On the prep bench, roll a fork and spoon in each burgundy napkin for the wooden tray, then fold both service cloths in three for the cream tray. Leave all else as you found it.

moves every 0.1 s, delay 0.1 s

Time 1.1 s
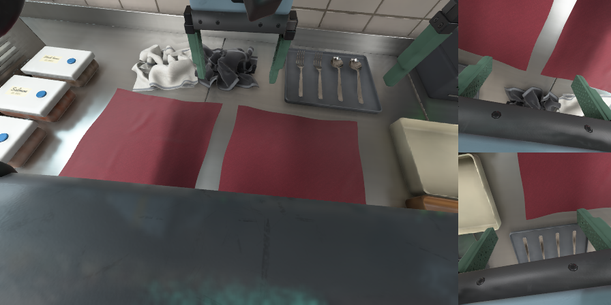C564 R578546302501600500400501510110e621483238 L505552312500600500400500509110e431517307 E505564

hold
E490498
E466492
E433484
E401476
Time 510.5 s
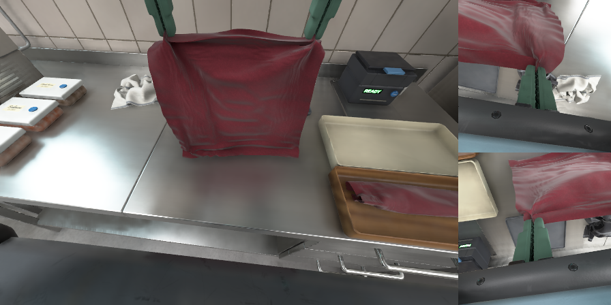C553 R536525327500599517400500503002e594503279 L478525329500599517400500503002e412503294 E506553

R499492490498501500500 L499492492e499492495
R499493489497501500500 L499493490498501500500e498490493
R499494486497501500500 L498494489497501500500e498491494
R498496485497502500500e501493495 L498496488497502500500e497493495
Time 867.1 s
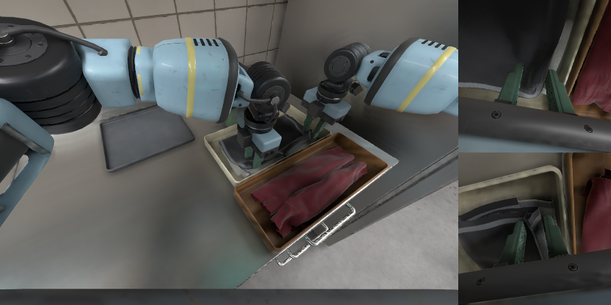C549 R568594352499600501551501414026e610535287 L518594324499600501545501411032e446524298 E500549

hold
R499501500 L500501500
hold
hold
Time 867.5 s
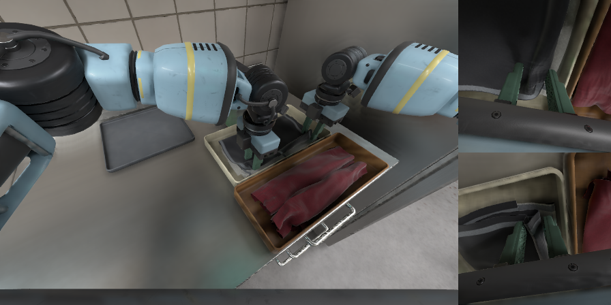C549 R569596352500600500551500414026e610536287 L518596324500600500545500411032e446525299 E500549

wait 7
R500501500 L500501500
R500501500499500500497 L500502500500500500496
R500501500 L500502500
R500501500500500500500
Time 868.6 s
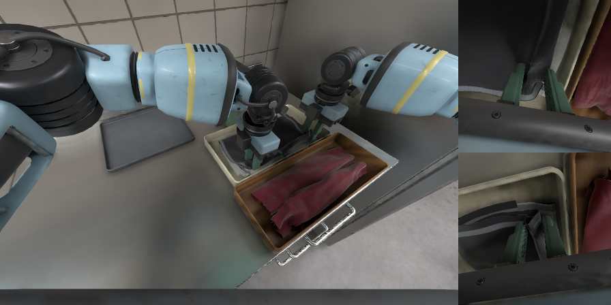C549 R568596352500600500551500414023e610536287 L518596324500600500545500411028e446525299 E500549

hold
R500500500500500500496 L500500500500500500496
hold
R500500501500500500496 L500500501500500500495
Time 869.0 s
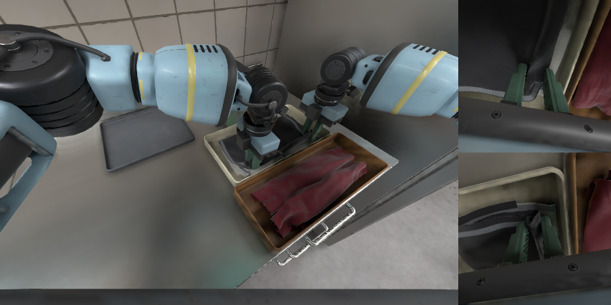C549 R568596352500600500551500414019e610536287 L518596324500600500545500411024e446525299 E500549

R500500501
hold
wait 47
R499500501500500500497 L500500500500500500495
hold
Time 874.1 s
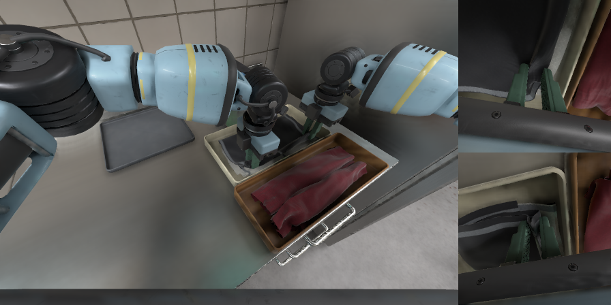C549 R568596352500600500551500414015e609536287 L518596324500600500545500411019e446525299 E500549

hold
hold
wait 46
R500500500500500500497 L500501500500500500496
hold
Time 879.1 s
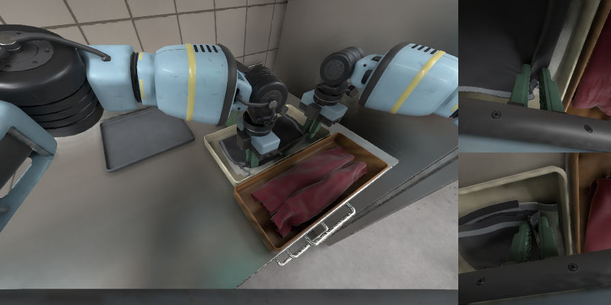C549 R568596352500600500551500414012e609536288 L518596324500600500545500411014e446525299 E500549

L500500500500500500497
hold
L500500500500500500505
hold
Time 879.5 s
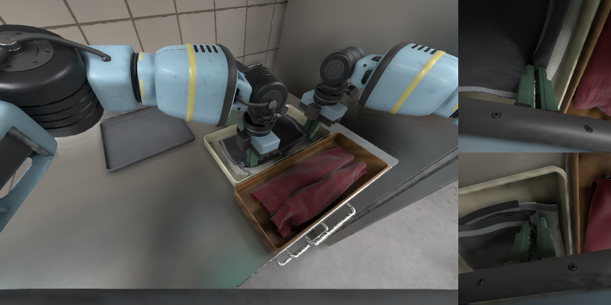C549 R568596352500600500551500414008e609536288 L518596324500600500545500411004e446525299 E500549

hold
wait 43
R500500501500500500497 L500500500500500500497
hold
hold
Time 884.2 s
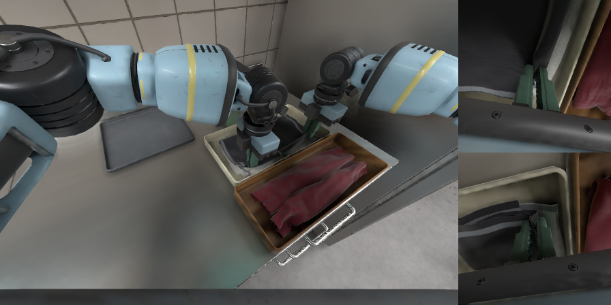C549 R568596353500600500551500414008e609536288 L518596324500600500545500411007e446525299 E500549

R500500500500500500504 L500500500500500500504
R500500500500500500495 L500500500500500500495
hold
R499500501
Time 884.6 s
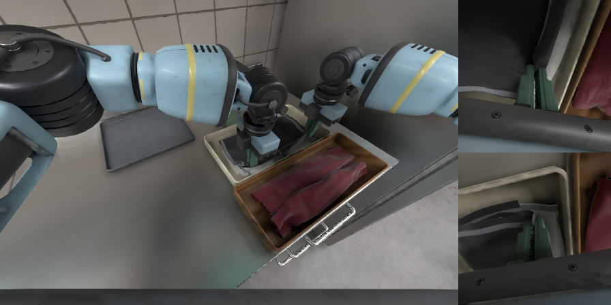C549 R568596353500600500551500414003e609536288 L518596324500600500545500411003e446525299 E500549

hold
R500500500
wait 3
R500497500 L499498500
R500494500 L499494500
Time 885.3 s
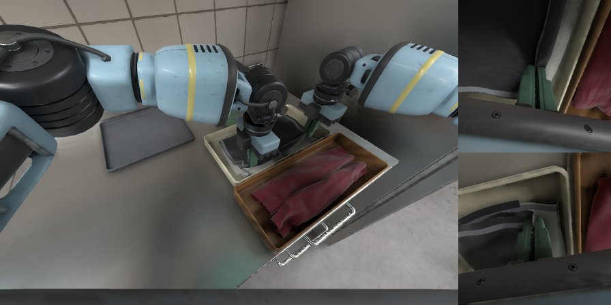C549 R568596353500600500551500414003e609536288 L518596324500600500545500411002e446525299 E500549

R500492500500501500500 L499491501
R500490500 L500490501
R500488500 L500487501
R499486501e497490501 L499485501
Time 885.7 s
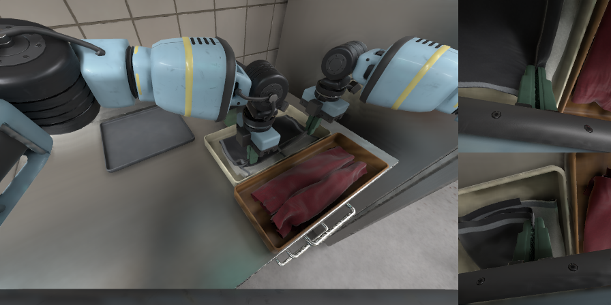C549 R568593353500600500550500414003e609535288 L518593324500600500545500411002e446524298 E500549

R499483501 L498483502500499500500
R499480502500501500500 L498481503
R498479503 L498479503499499500500
R498478503 L498478503
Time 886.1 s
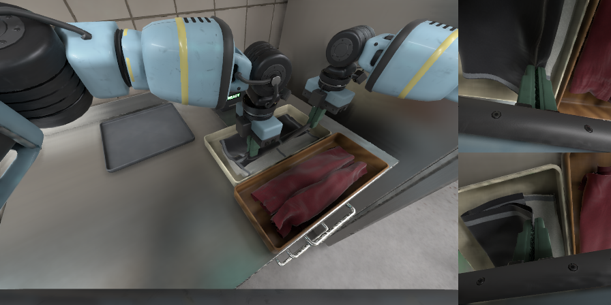C549 R568585353500600500550500413003e608531288 L517585325500600501546500411002e445520298 E500549

R499477502 L498477503500499500500
R500476501500501499500 L498476502
R500476500 L499476501
R499476501 L499476501
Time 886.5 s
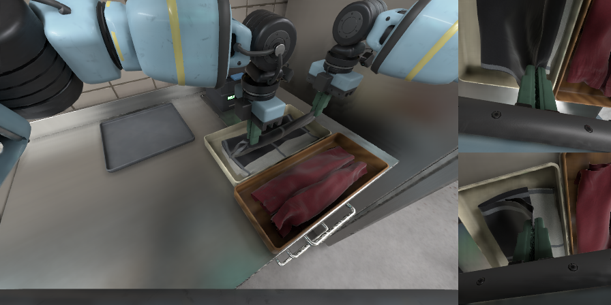C549 R567575354500600500549500413003e606527288 L516575326501600500547500412002e445516296 E500549

R499477501e495488499 L500477501500499501500
R500478500e495487499 L499478501
R501480500500501500500e496490499 L499480500
R500484500e497492498 L500483500
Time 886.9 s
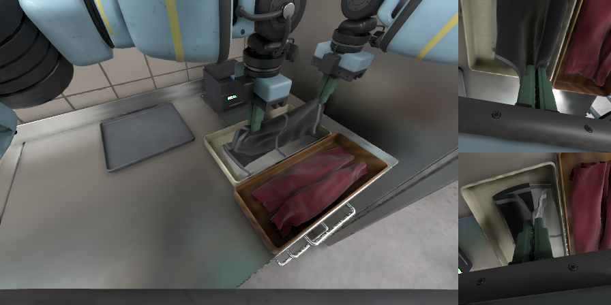C549 R567564355500600500549500413003e603522288 L516565327500600500548500412002e446511294 E500549

R500491500 L500491500
R500497500 L500498500
hold
hold
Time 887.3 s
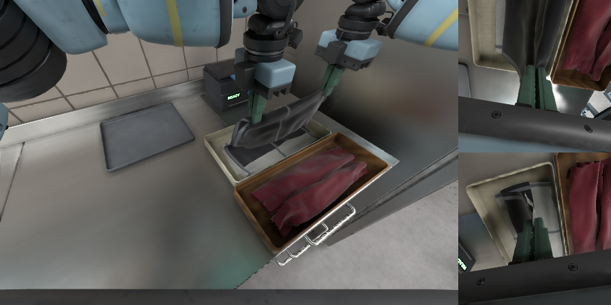C549 R567560354500600500548500412003e602519288 L516560327500600500548500412002e446509294 E500549

L500500500
hold
hold
hold
